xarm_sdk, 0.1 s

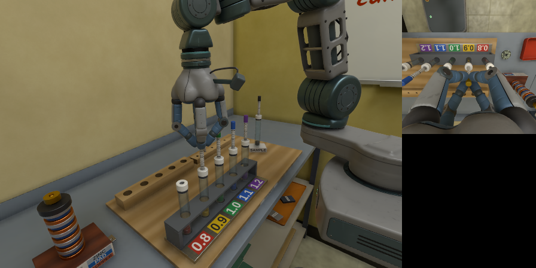R 405 246 243, 0 1 -100, 73 68 1, 7, tips 0 -14 155, 13 0 155, 0 12 155, -13 0 155. Base. Camera 131 575 424, 59 -72 -36, -78 -62 -6
arm.set_servo_cartesian([405.2, 245.8, 242.6, 179.7, -0.2, 132.9])
arm.set_gripper_position(39)
arm.move_thumb(0.0, -14.1, 155.2)
arm.move_index(12.8, 0.0, 155.5)
arm.move_middle(0.0, 12.3, 155.0)
arm.move_ring(-13.4, 0.0, 155.1)
base.move(0.0, 0.0, 0.0)

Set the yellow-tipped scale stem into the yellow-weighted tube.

arm.set_servo_cartesian([405.2, 245.9, 236.5, 179.7, -0.2, 132.9])
arm.set_gripper_position(0)
arm.move_thumb(0.0, -6.0, 151.1)
arm.move_index(-3.9, 0.0, 145.8)
arm.move_middle(0.0, -3.6, 146.0)
arm.move_ring(2.9, 0.0, 145.5)
base.move(-0.1, 0.0, 0.0)
